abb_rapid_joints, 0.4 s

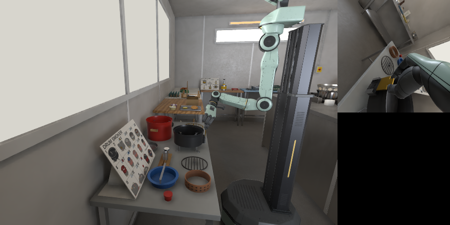R joints 13 -9 110 46 -91 -107, 456 71 171, 39 9 -92, -5 100 8, 8, tips 20 37 148, 21 75 150, 8 54 75, -14 51 68. Torso joints 740. Base. Camera 480 1312 597, 20 -95 -25, -98 -20 0
MoveAbsJ [13.1,-8.5,110.3,46.1,-91.3,-107.4], vmax, fine, tool0;
g_MoveTo 8.4;
Set_thumb [20.3,36.7,148.1];
Set_index [21.3,74.8,149.6];
Set_middle [8.4,53.7,75.4];
Set_ring [-13.5,51.4,67.9];
Set_torso [739.8];
Set_base [0.0,0.0,0.0];

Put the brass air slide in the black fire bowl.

MoveAbsJ [15.4,-9.1,108.2,49.3,-90.4,-110.7], vmax, fine, tool0;
g_MoveTo 0.0;
Set_thumb [20.9,46.8,145.3];
Set_index [22.8,64.2,146.5];
Set_middle [8.3,53.8,75.4];
Set_ring [-13.5,51.4,68.2];
Set_base [0.1,0.0,0.0];
